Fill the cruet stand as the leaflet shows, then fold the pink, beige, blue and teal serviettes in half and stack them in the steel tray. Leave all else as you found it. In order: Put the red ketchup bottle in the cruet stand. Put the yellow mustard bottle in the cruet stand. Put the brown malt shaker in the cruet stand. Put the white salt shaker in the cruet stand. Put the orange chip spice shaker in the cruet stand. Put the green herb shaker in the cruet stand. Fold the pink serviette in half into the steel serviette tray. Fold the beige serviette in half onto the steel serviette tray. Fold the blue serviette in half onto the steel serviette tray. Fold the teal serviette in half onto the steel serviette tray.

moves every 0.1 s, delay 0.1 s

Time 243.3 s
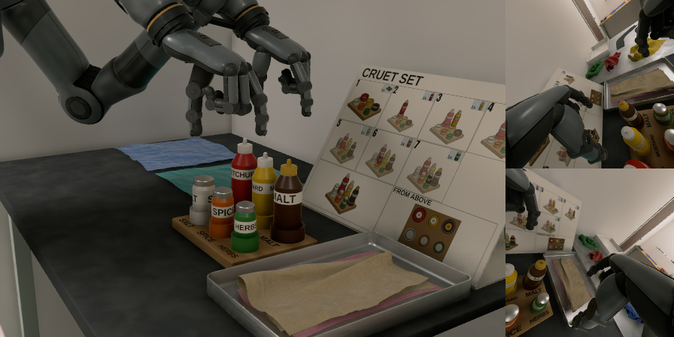C516 R491542453508600497594491468052t517500624i528592625m506544575r487541566e463467377 L510541498508600497411509545052t516500623i528407625m506456575r487460566e415545535

L500500500 B501500581
B501500583
B501500584
B501500584
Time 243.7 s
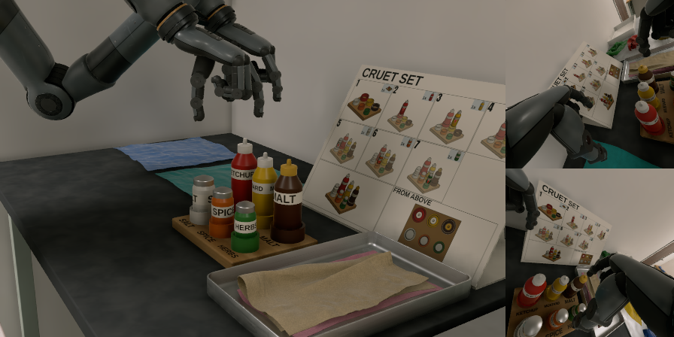C516 R488542483508600499599492492052t517500624i528592625m506544575r487541566e480467403 L496542532508600499403508521052t516500623i528407625m506456575r487460566e394545544

B501500583
B501499581
B501499579
B501499575
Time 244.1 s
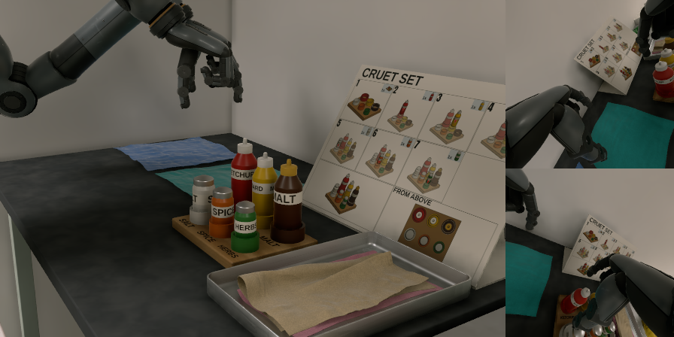C516 R478542511508600501598492517052t517500624i528592625m506544575r487541566e489467431 L473542560508600501400508497052t516500623i528407625m506456575r487460566e372545547

B501499571
B501499566
B501499562
B501499555
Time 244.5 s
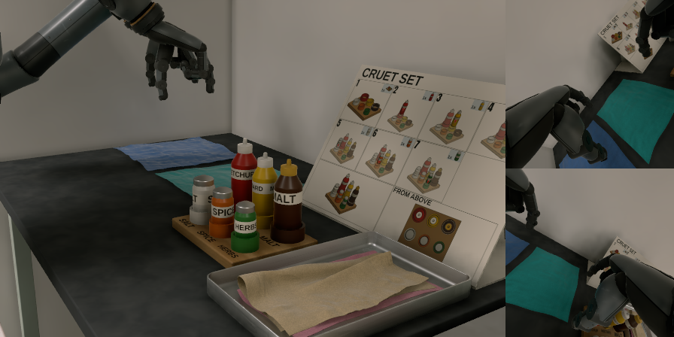C516 R464542532508600503593491536052t517500624i528592625m506544575r487541566e492467456 L450542579508600503403509477052t516500623i528407625m506456575r487460566e353545546

B501499548
R501500499 B501499541
L501500499 B501499534
B501499526
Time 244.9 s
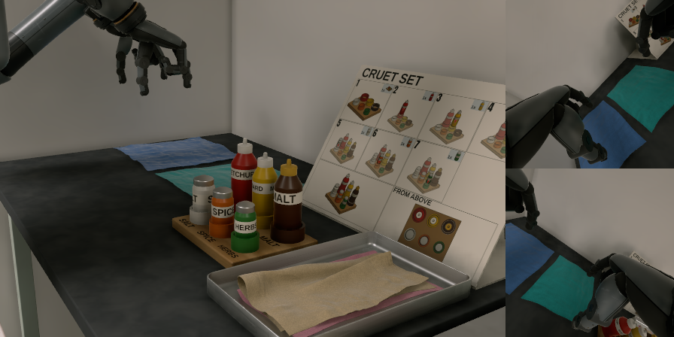C516 R454542543508600504587491548052t517500624i528592625m506544575r487541566e491467472 L433542589508600504407509464052t516500623i528407625m506456575r487460566e342545543

B501499518
L501499499500501500500 B501499510
R501500499 L502499499
hold
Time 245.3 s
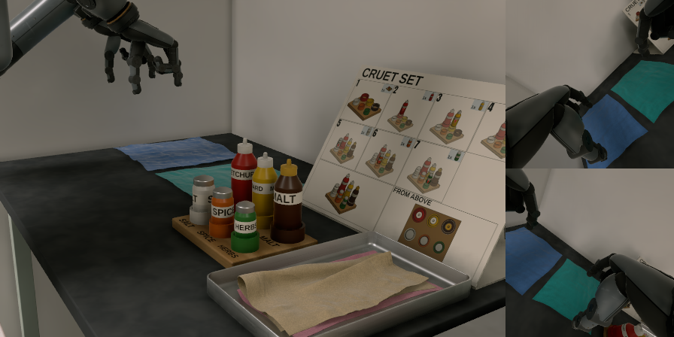C516 R451542547508600504585491551052t517500624i528592625m506544575r487541566e490467476 L429541591508600504408509462052t516500623i528407625m506456575r487460566e339545542

hold
hold
hold
R501503504 L501503504 B500500500
